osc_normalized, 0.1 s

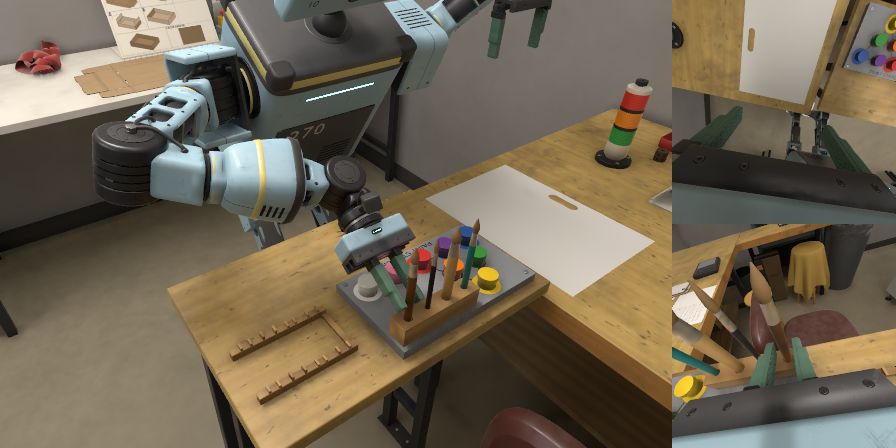R 621 -188 92, 86 0 -51, 0 -100 1, 23. L 367 285 316, 0 0 -100, 0 -100 0, 110. Base. Camera 990 -564 610, -67 45 -59, 56 83 0

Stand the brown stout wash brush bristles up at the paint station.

[-0.095, -0.003, 0.063, 0.000, 0.000, 0.000, 0.58, 0.000, 0.000, 0.000, 0.000, 0.000, 0.000, -1.00, 0.000, 0.000, 0.000]
